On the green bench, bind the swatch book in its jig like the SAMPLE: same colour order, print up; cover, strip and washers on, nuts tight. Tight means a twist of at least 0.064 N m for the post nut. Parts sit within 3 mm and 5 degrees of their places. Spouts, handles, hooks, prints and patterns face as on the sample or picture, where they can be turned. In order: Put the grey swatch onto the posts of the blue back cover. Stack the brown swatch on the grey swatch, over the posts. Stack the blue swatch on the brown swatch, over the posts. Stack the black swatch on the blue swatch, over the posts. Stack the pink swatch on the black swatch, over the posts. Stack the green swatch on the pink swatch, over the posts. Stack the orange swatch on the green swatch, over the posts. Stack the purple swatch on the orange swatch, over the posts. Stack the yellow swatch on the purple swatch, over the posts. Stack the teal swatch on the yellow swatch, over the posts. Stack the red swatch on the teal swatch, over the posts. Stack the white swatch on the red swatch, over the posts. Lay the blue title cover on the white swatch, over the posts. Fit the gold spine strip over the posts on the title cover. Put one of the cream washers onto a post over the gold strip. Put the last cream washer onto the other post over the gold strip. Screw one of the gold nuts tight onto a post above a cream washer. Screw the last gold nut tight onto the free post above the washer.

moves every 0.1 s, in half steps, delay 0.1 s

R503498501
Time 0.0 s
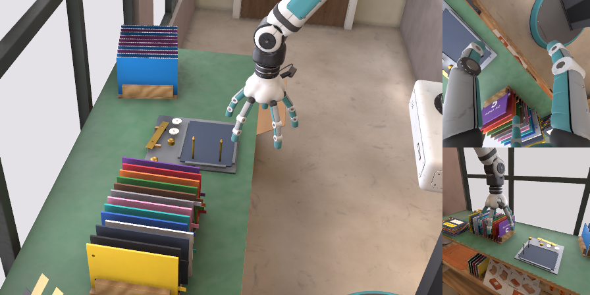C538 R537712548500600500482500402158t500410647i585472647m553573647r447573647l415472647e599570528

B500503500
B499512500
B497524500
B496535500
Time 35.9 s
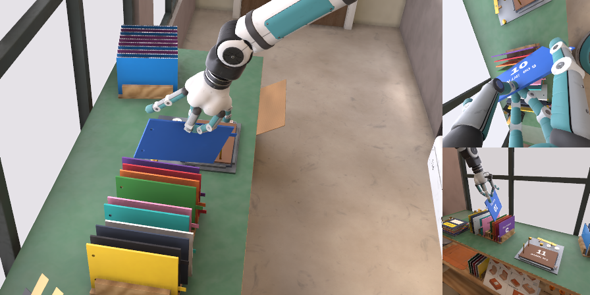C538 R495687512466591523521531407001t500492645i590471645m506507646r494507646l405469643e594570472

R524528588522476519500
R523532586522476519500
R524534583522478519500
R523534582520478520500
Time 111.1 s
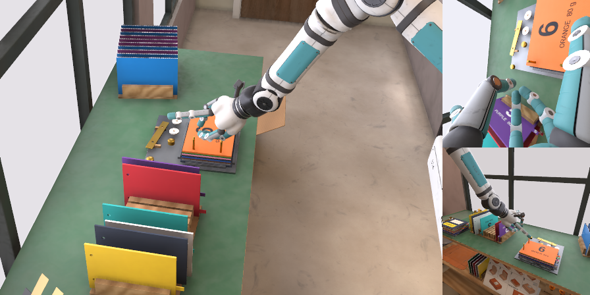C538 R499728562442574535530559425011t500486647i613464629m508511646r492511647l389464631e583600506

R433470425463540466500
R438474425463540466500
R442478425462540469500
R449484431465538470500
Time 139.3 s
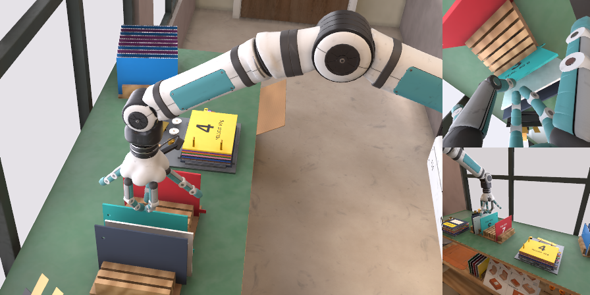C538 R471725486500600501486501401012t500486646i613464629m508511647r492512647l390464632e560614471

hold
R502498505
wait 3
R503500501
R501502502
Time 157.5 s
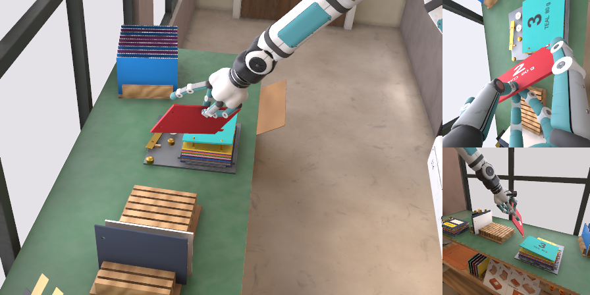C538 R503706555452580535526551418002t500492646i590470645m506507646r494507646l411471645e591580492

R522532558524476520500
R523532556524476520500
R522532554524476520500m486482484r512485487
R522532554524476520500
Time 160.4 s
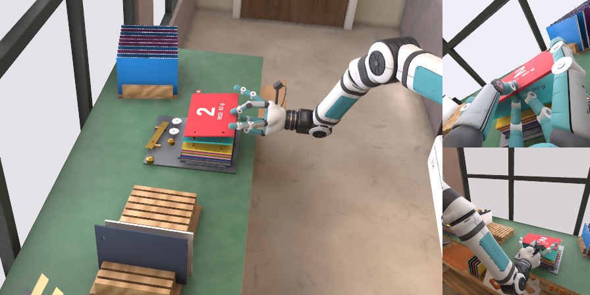C538 R523739598400500509500600507002t500492646i590470645m506507646r494508646l411471645e608656538

R501498497499500503500
R499508498499502512500
R499520498497502517500
R501526497497502512500
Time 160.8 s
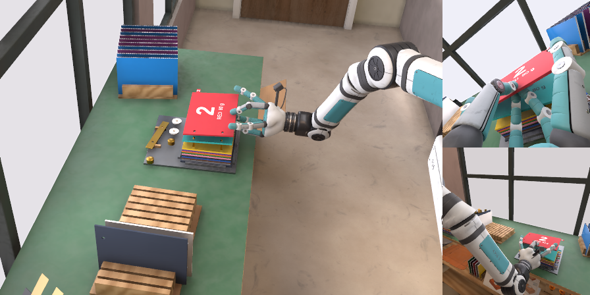C538 R523741598401495510496600506002t500492646i590470645m506507646r494508646l411471645e608659538

R501522497t499522484
R501516497501500502500t499522484
R501510497503500501500t499522484
R504506498t499522484
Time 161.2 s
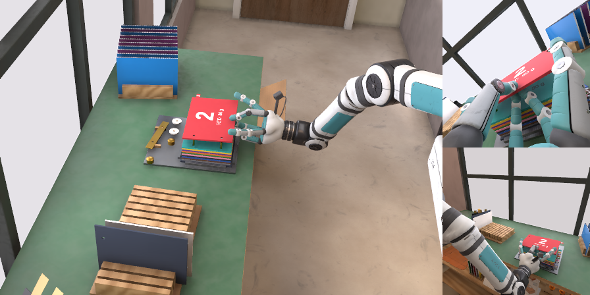C538 R523745598401491510492600506002t500492646i590470645m506507646r494507646l411471645e609669535

R502506499503500501500t499522484
R501506497502500499500t499522484
R503504497503500497500t499522483
Rt498522483
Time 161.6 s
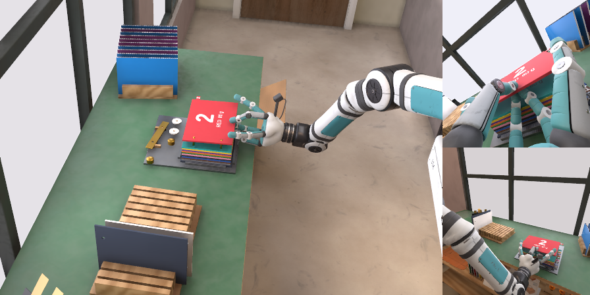C538 R523747598401492510492599507002t500492646i590470645m505507646r494507646l411471645e609672535

R501500497t498522483
R501500497502500499500t498522483r511488490
Rt498523483
Rt498523484
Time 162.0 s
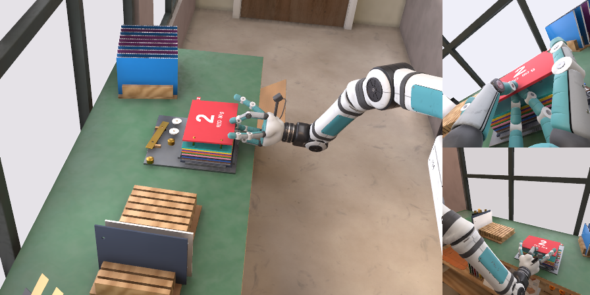C538 R523748598401493510494599508001t500492646i590470645m505507645r494507646l411471645e609671535

Rt498523484r511489491
Rt499518488m489485487r508491493
R503498497t500506496m496495496r503497498
R505500498t500500499m501500500r500501500
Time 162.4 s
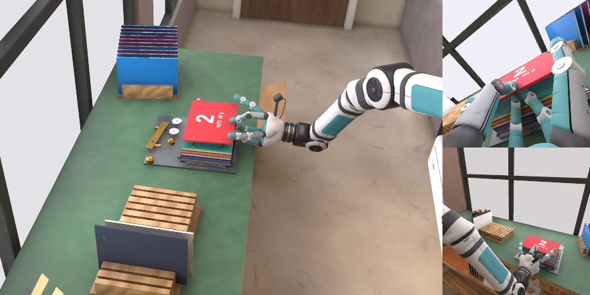C538 R523748598401493510494599508002t500492646i590470645m505507646r494507646l411471645e609671535

R514504496t500500499r500501500
R524506494t500501499m501500500r500502500
R533502485501502497500t500500499m501500499
R537494475497504493500t500499499m501501499r499502499
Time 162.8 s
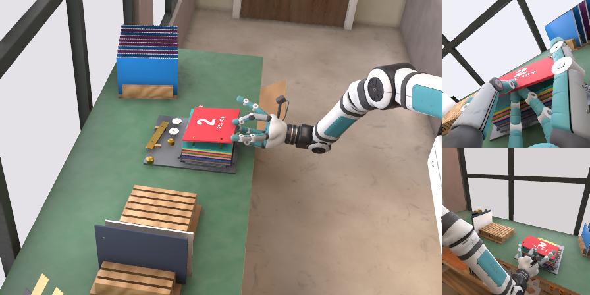C538 R526749597401493510494599508007t500489647i590470645m507509646r492508647l411471645e611671535

R519480469481510493500m501501499
R499472470466514493500t500498500i510497494m501501500r499502500l489496494
R485472467453518493500t500498501i513496492m501501501r500502501l487496492
R480474465442522493500i513496492l487496492
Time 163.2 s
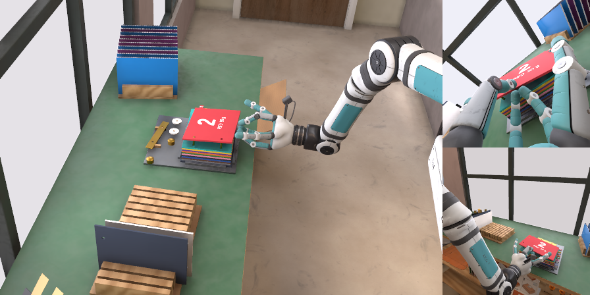C538 R529746592402502519500600491010t500488646i595469643m508510645r491510646l405469643e609656538

R476474467439524492500i513496491m500501501l488496491
R474476468440524494500t500499500i510497492l489496492
R474478466440526494500i507498494
R473478464440528494500i504499496l495498496
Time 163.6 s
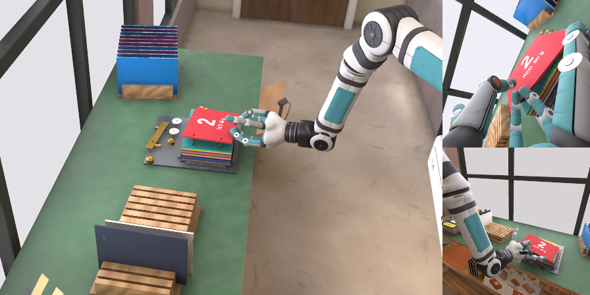C538 R524742585407518532499585447012t500486646i609464632m508511647r491511647l390464632e600636535

R471476460441528496500
R473478459441530496500
R472478458441532496500
R471478456443532495500
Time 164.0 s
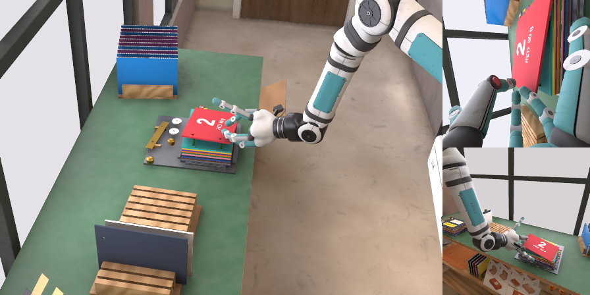C538 R518738577416538539485554417012t500486646i612464630m508511646r491511647l388463629e592620526

R471478454444532497500
R470478452444534497500i501500500
R469478450444536497500
R468478449446538498500
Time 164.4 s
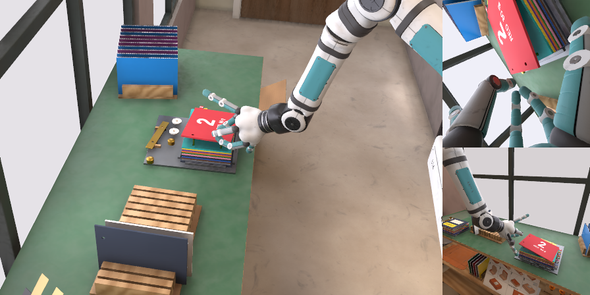C538 R511734567428557539463516408012t500486646i613464629m508511646r492511647l388463630e586606515

R469478446448540497500
R470480443449542499500
R469480441451544498500
R469480440451546498500
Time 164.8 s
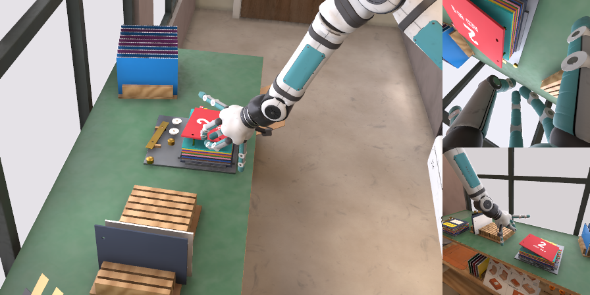C538 R505731555440572534437483425012t500486646i613464629m508511646r492511647l388463630e583597504

R468478438455546498500
R470480439460546498500
R471482434462548497500
R467482431462550497500
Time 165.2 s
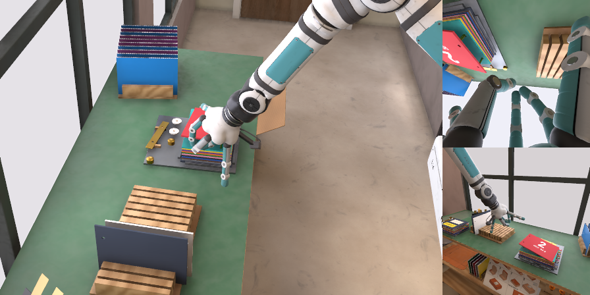C538 R498727541452583527415464460012t500486646i613464629m508511646r492511647l388463630e580593495

R469484431465550496500
R472486433472548495500
R473486435474550496500
R473488431472554497500
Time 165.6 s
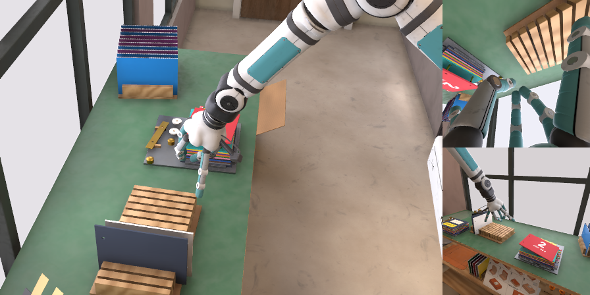C538 R492724527464591522407462503012t500486646i613464629m508511646r492511647l388463630e577591487

R471488425473558494500
R471488421475562494500
R471488421476562495500
R472490423478562495500
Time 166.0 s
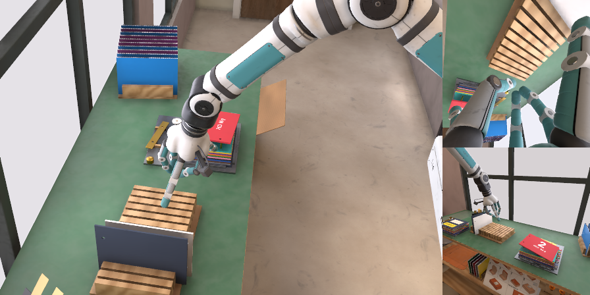C538 R485722510476596517418471550012t500486646i613464629m508511646r492511647l388463630e573593479

R475492424480564494500
R475494424480564494500
R475496426482564495500
R477500429484564494500
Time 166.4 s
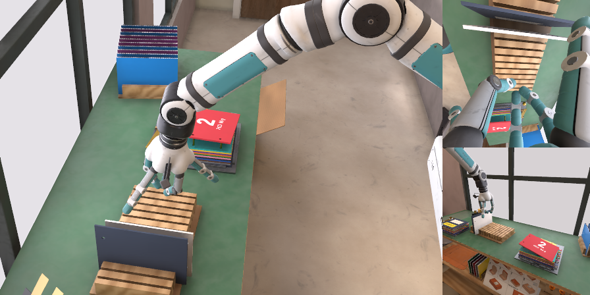C538 R479721493488599511451484585012t500486646i613464629m508511646r492511647l388463630e568597472

R479504435484562494500
R482508445486556493500
R487510456489548494500
R490510467491540495500
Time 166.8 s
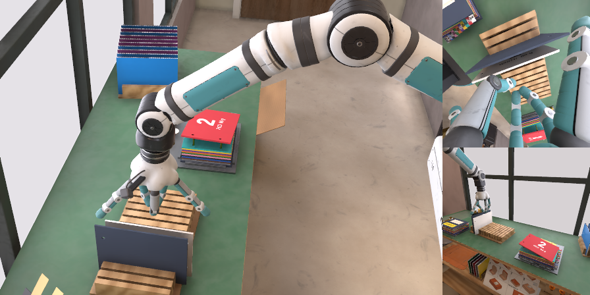C538 R475722479497600505492495600012t500486646i613464629m508511646r492511647l388463630e563604467

R493510479492530497500
R497508488495520498500
R499504494497512499500
R501500497497506499500
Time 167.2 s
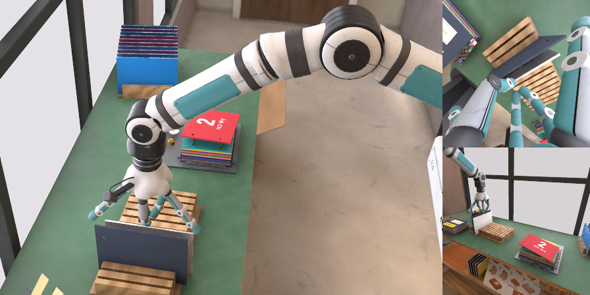C538 R473725474500600500513500599012t500486646i613464629m508511646r492511647l388463630e561609465

hold
hold
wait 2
R503498503
R504498505
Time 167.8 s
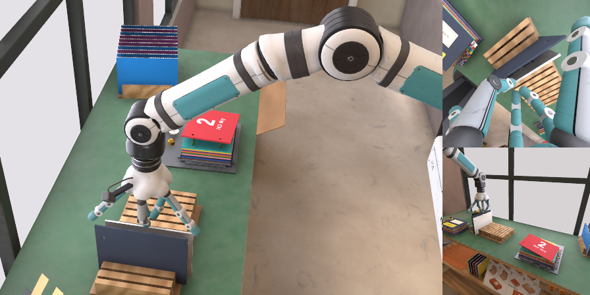C538 R473725474500600499514500599012t500486646i613464629m508511646r492511647l388463630e561610465

hold
hold
hold
R505494506500504500500t500497500m502503500r499503499
R508490512500508500500t500494500m504505500r497505499
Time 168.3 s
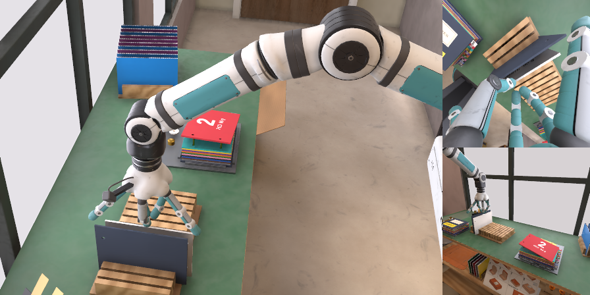C538 R473725474500600500515500599012t500486646i613464629m508511646r492511647l388463630e561610466

R510486522499512498500t500491500m506508500r494508500
R512482532498516496500t500490500m507509500r493509500
R517484547497522497500t500489500m507510500r493510500
R523488562497528497500t500489500m507510500r493510500
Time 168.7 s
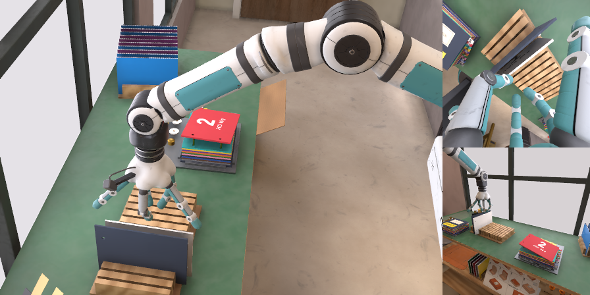C538 R475722480502600499525501597032t500475646i613464629m514519646r486519646l388463630e562608468

R532496580498534495500t500489500m507510500r493510500
R535500592498538495500t500489500m507510500r493510500
R538506599496538495500t500489500m507510500r493510500
R541508600496538495500t500489500m507510500r493510500
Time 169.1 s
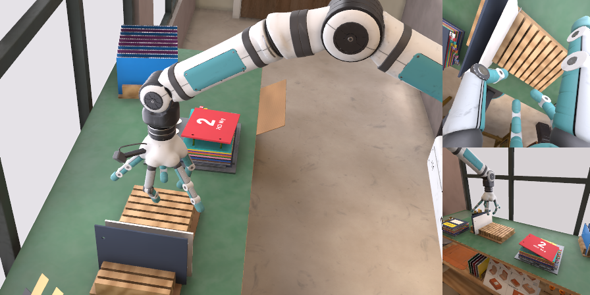C538 R482722497504600495549502587061t500461646i613464629m522531646r478531646l388463630e564607476

R541510602498538495500t500489500m507509500r493510500
R542512604498538495500t500489500m507509500r493509500
R545514605498538495500t500489500m507509500r493509500
R547516604498538495500t500489500m507510500r493509500
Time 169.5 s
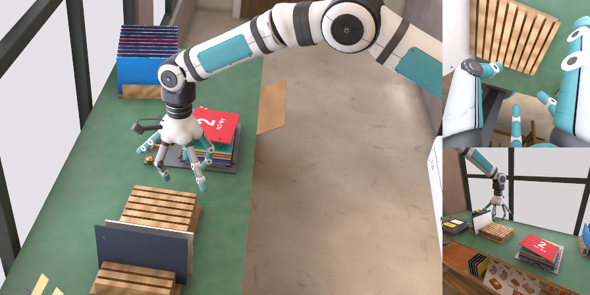C538 R490725520506599491572502569089t500447646i613464629m530542646r469542646l388463630e567610489

R546516602498538496500t500489500m507510500r493510500
R548516601498538496500t500489500m507510500r493510500
R548514601499538498500t500489500m507510500r493510500
R548516601499538498500t500489500m507509500r493509500
